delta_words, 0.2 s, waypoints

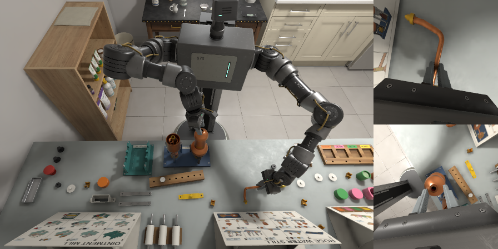R 72 769 477, 24 97 -6, -26 0 -97, 37. L 395 1050 290, -27 96 1, -7 -3 100, 11. Base. Camera 1090, 1 84 54, 100 -1 0

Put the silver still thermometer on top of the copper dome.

R left 37 near 28 tipaway 1 cw 3 tipleft 2 L left 23 up 40 away 11 tipaway 5 close 11 B500500500
